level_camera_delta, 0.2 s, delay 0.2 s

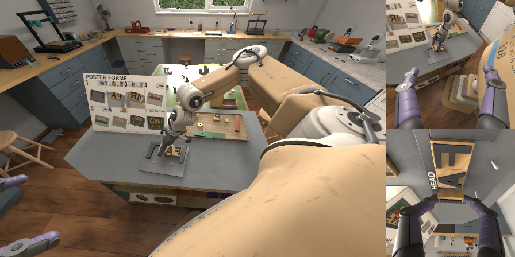R -143 495 345, -47 88 8, -15 1 -99, 45, tips 0 -31 146, 0 30 146. L -227 199 42, 49 63 61, 84 -16 -51, 126, tips 0 75 146, 0 -74 147. Base. Head -42 47. Camera 545, 0 73 68, 100 0 0

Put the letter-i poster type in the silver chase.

R501511500500500500485t500512497i500484495 L500500500500500500500 B500500500
